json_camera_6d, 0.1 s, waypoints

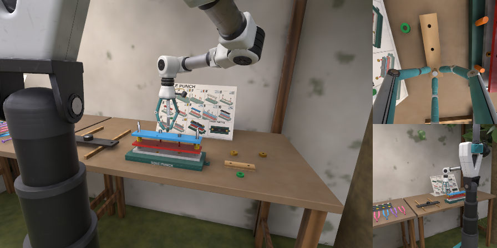R -92 20 897, -4 96 29, -76 16 -63, 23, tips 0 -18 199, 16 9 200, -16 9 200. Base. Camera 351, 4 -96 -29
{"arm": {"position": [-0.092, 0.020, 0.897], "rotation": [0.646, 0.245, -0.723, -0.762, 0.159, -0.627], "gripper": 0.023, "thumb": [0.000, -0.018, 0.199], "index": [0.016, 0.009, 0.200], "middle": [-0.016, 0.009, 0.200]}, "base": [0.000, 0.000, 0.000]}

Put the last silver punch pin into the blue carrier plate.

{"arm": {"position": [-0.092, 0.019, 0.896], "rotation": [0.646, 0.246, -0.723, -0.763, 0.160, -0.627], "gripper": 0.015, "thumb": [0.000, -0.014, 0.199], "index": [0.012, 0.006, 0.200], "middle": [-0.011, 0.006, 0.200]}, "base": [0.000, 0.000, 0.000]}
